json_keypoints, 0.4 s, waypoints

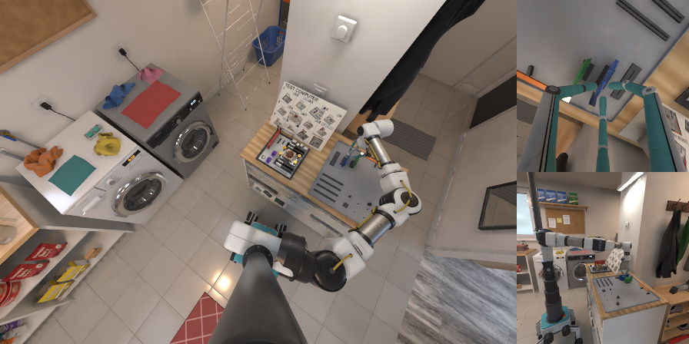R 704 -345 88, 2 0 -100, 21 98 1, 27, tips 0 -20 200, 17 10 200, -17 10 200. Base. Camera 37 11 1065, 33 14 -93, 37 -93 -1
{"arm": {"points": [701.4, -345.3, 207.6, 699.2, -367.9, 87.4, 708.9, -322.1, 87.8], "thumb": [0.0, -20.0, 199.6], "index": [17.1, 10.0, 199.6], "middle": [-17.0, 10.0, 200.0]}, "base": [0.0, 0.0, 0.000]}

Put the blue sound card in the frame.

{"arm": {"points": [703.7, -344.7, 183.0, 701.0, -367.5, 62.9, 710.7, -321.2, 63.2], "thumb": [0.0, -20.2, 199.4], "index": [17.6, 9.8, 199.1], "middle": [-17.3, 10.2, 200.1]}, "base": [-0.1, 0.1, 0.000]}
